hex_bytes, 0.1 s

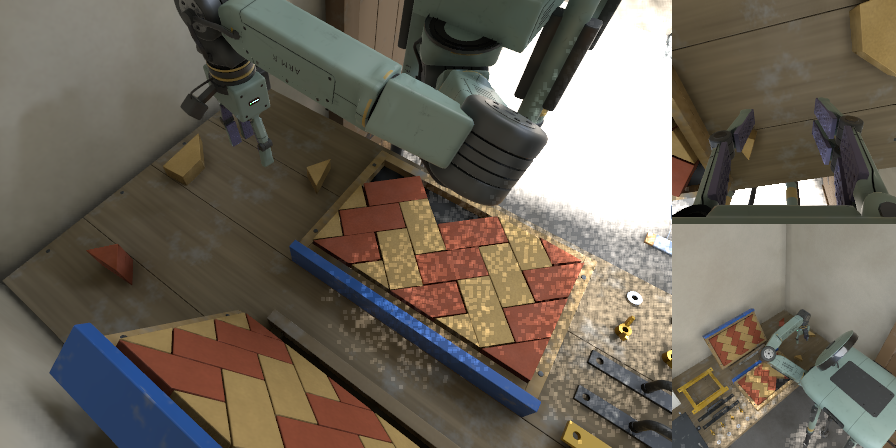R -146 506 484, 1 100 1, -66 0 75, 64. Base. Camera 1454, -1 84 54, 100 1 0

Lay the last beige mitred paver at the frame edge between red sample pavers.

8B093180180681574676A800800800
